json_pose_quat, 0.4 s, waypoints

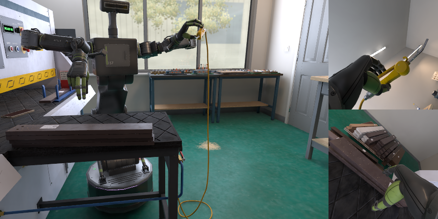R 563 -273 186, -1 0 -100, 96 -29 -2, 96, tips 15 -8 124, 24 102 125, 7 102 125, -10 41 66, -21 39 59. L 527 344 469, 73 68 -9, -34 24 -91, 33, tips 15 -19 125, 21 -68 126, 4 -68 124, -13 -68 122, -27 -64 109. Base. Camera 1534 -370 359, -87 43 -26, 44 90 0
{"right": {"position": [0.563, -0.273, 0.186], "rotation": [0.006, -0.802, -0.597, 0.005], "gripper": 0.096, "thumb": [0.015, -0.008, 0.124], "index": [0.024, 0.102, 0.125], "middle": [0.007, 0.102, 0.125], "ring": [-0.010, 0.041, 0.066], "little": [-0.021, 0.039, 0.059]}, "left": {"position": [0.527, 0.344, 0.469], "rotation": [0.661, -0.600, 0.430, -0.133], "gripper": 0.033, "thumb": [0.015, -0.019, 0.125], "index": [0.021, -0.068, 0.126], "middle": [0.004, -0.068, 0.124], "ring": [-0.013, -0.068, 0.122], "little": [-0.027, -0.064, 0.109]}, "base": [0.000, 0.000, 0.000]}

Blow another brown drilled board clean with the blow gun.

{"right": {"position": [0.672, -0.297, 0.108], "rotation": [0.004, -0.839, -0.544, 0.004], "gripper": 0.095}, "left": {"position": [0.526, 0.344, 0.470], "gripper": 0.018, "thumb": [0.014, -0.032, 0.123], "index": [0.020, -0.062, 0.124], "middle": [0.004, -0.065, 0.124], "ring": [-0.013, -0.067, 0.122]}}
